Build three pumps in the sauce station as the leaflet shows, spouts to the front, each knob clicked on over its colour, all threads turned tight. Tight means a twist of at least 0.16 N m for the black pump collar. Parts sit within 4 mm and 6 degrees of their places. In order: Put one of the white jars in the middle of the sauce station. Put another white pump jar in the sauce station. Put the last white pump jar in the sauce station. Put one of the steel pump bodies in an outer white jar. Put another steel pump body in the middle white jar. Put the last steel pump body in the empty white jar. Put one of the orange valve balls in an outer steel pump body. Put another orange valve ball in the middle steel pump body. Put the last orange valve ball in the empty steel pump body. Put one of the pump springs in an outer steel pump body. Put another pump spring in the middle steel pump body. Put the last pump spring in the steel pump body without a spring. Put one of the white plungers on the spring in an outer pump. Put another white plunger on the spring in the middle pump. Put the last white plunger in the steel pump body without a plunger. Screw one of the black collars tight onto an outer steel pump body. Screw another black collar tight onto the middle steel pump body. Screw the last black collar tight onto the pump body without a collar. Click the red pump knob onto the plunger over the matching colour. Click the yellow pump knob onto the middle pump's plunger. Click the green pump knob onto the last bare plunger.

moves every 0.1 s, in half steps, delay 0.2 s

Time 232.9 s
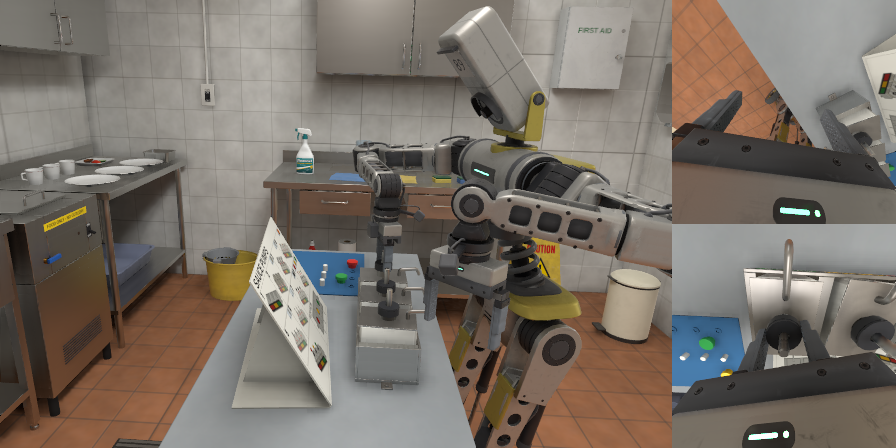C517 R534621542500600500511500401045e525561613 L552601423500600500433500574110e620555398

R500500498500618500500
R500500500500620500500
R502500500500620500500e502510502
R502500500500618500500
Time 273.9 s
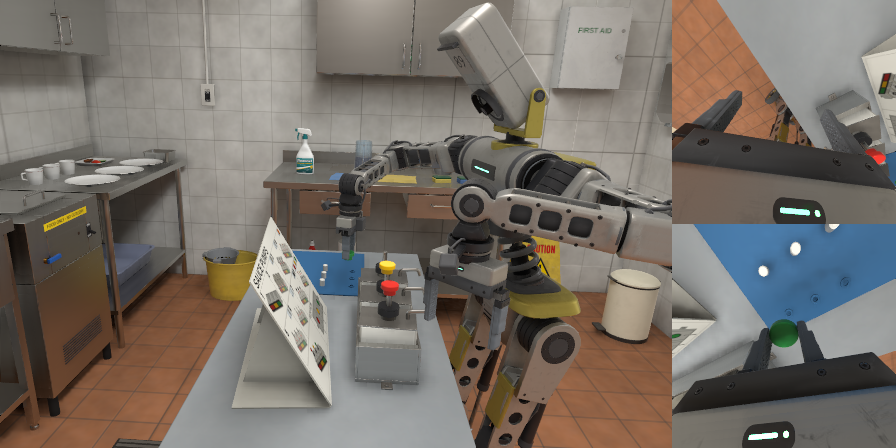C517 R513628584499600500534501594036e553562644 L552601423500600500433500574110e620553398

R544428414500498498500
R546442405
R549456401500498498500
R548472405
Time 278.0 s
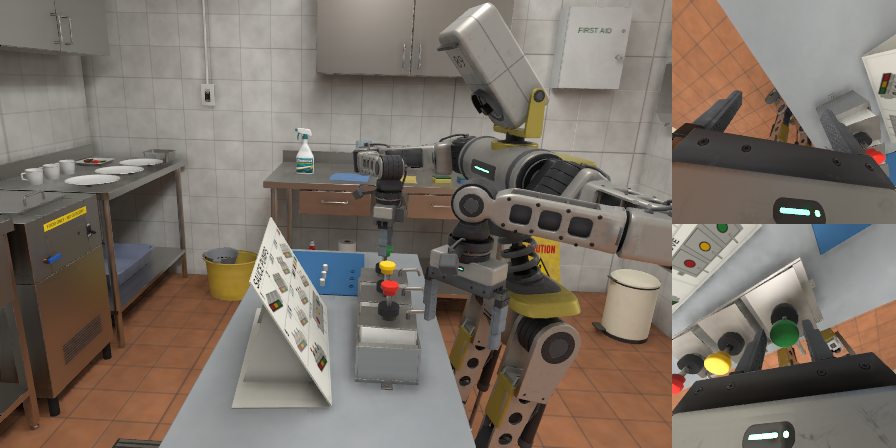C517 R534609541500600500531500595050e525562612 L552601423500600500433500574110e620553398

R549430497
R563432496e486452475
R565442497500500500530e491434478
R553460498e496440481
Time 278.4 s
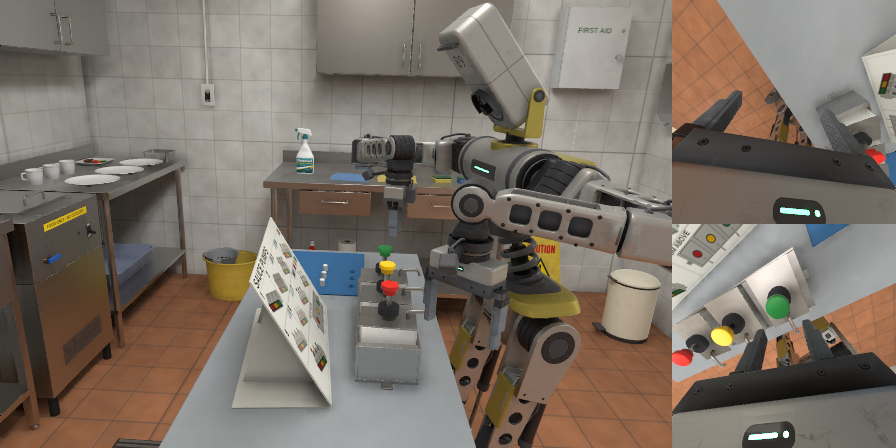C517 R541596540500600500531500595050e523555610 L552601423500600500433500574110e620553398

R536474498502500498500
R518488498
hold
R500500500
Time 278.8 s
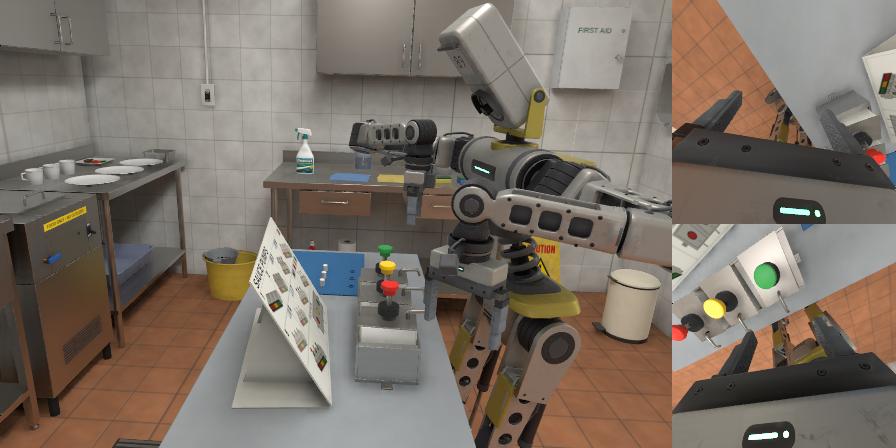C517 R551587540500600500531500595080e522544605 L552601423500600500433500574110e620553398

R500500500
hold
hold
hold
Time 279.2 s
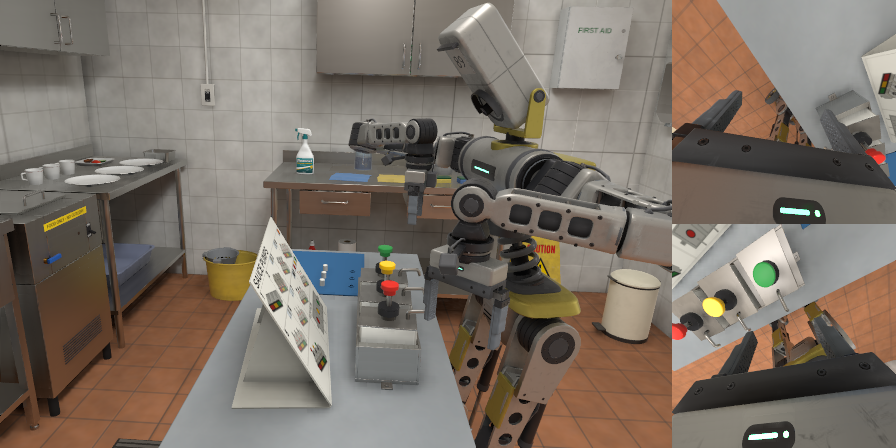C517 R552587540500600500531500595080e522544605 L552601423500600500433500574110e620553398

hold
hold
hold
hold
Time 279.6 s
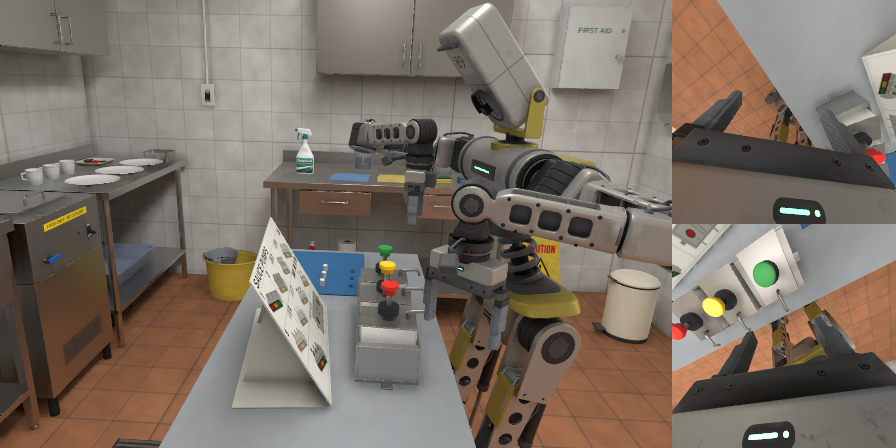C517 R552587540500600500531500595080e522544605 L552601423500600500433500574110e620553398

done
